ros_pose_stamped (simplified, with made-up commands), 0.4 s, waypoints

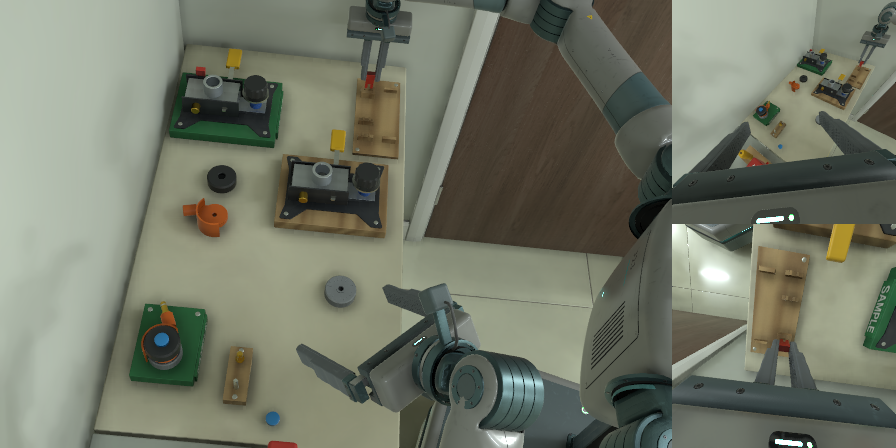R 657 -529 836, 0 0 -100, 97 26 0, 19. L 493 235 1193, 62 -39 -68, -54 -84 0, 128. Base. Camera 451 649 2049, 11 -54 -84, -94 -32 8
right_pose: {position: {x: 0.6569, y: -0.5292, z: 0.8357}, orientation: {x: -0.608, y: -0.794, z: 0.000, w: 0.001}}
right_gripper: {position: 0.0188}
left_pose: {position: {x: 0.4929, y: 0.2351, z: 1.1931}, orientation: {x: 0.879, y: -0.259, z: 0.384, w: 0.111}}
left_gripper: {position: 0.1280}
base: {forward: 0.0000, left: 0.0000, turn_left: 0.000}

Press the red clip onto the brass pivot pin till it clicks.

right_pose: {position: {x: 0.6691, y: -0.4623, z: 0.8935}, orientation: {x: -0.608, y: -0.794, z: 0.000, w: 0.001}}
right_gripper: {position: 0.0000}
left_pose: {position: {x: 0.4927, y: 0.2351, z: 1.1932}, orientation: {x: 0.879, y: -0.259, z: 0.385, w: 0.111}}
base: {forward: -0.0001, left: 0.0001, turn_left: 0.000}
